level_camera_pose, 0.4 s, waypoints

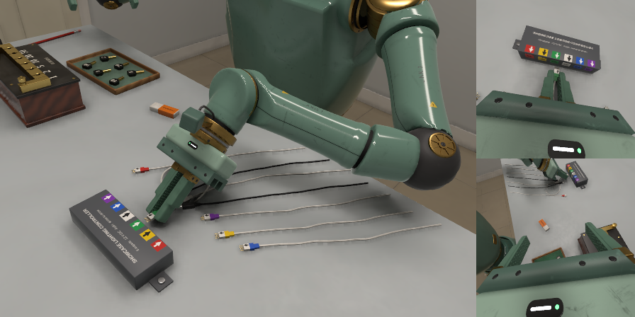R -245 245 783, 40 64 -66, -81 -9 -58, 110. L -87 421 400, -52 65 -55, -73 -1 69, 9. Camera 442, 4 62 78, 100 -7 0
R439561446540564434419491442110 L478605350448565445427499569009

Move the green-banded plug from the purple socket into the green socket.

L479605348448565445427500569000
